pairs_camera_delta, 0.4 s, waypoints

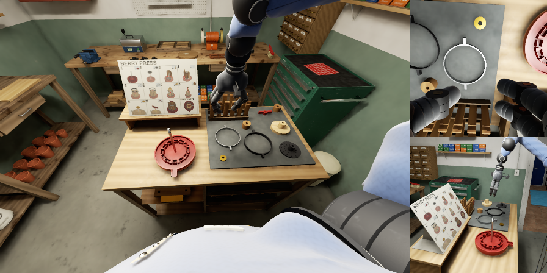R 94 -128 597, -1 50 87, -100 3 -3, 45, tips 0 -35 177, 15 33 178, -15 33 178. Base. Head -10 50. Camera 1540, 0 -64 -77

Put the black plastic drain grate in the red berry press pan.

position x=+130 y=+47 z=+39 rotation rx=+9.0 ry=-9.7 rz=+2.7 grip=+1 thumb thumb_x=+0 thumb_y=+0 thumb_z=+0 index index_x=+0 index_y=+0 index_z=+0 middle middle_x=+0 middle_y=+0 middle_z=+0
